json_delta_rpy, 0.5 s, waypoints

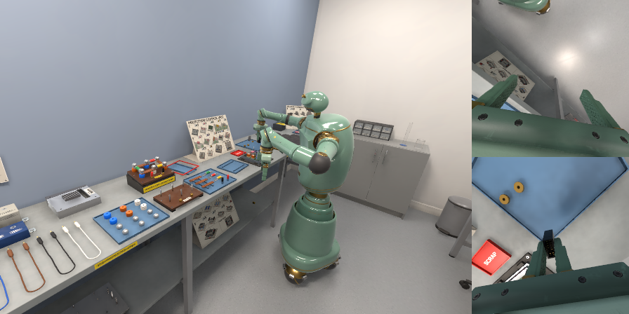R 436 -396 104, 2 0 -100, -90 -43 -1, 15. L 433 331 123, 1 0 -100, -1 100 0, 110. Base. Camera 535 1407 627, 4 -93 -37, -100 -7 7

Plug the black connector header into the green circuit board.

{"right": {"position": {"x": -7.0, "y": 127.0, "z": 14.5}, "rotation": {"roll": -0.2, "pitch": 0.3, "yaw": -29.0}, "grip": 0.00}, "left": {"position": {"x": 0.1, "y": 0.1, "z": -0.2}, "rotation": {"roll": 0.0, "pitch": 0.3, "yaw": -0.3}}, "base": {"forward": -0.3, "left": -0.4, "turn_left": 0.0}}
